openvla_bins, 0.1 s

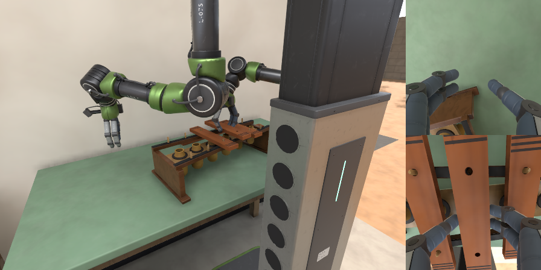R 94 -35 894, 6 92 40, 81 -27 52, 40, tips 0 -28 145, 12 29 146, -12 29 146. L -320 18 795, 4 93 38, -19 -36 91, 44, tips 0 31 146, 12 -30 147, -12 -30 147. Base. Camera 475, -4 -92 -38

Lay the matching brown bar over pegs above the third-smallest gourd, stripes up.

128 130 129 128 128 128 51 128 128 128 128 128 128 128 128 128 128 128 128 128 128 128 88 128 128 128 128 128 128 128 128 128 128 128 128
